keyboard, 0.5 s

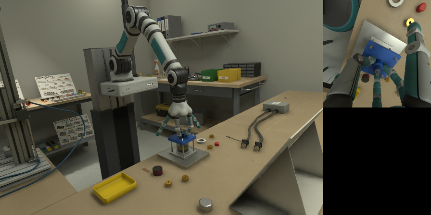R 60 349 880, 0 100 0, 27 0 -96, 23, tips 0 -19 146, 101 -33 139, 12 16 147, -12 16 147, -102 -33 139. Camera 465, -2 25 97, 100 8 0

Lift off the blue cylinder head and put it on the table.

> r36 w1 x15 thumb 0 1 -1 index -7 2 4 middle -1 -1 0 ring 1 -1 -1
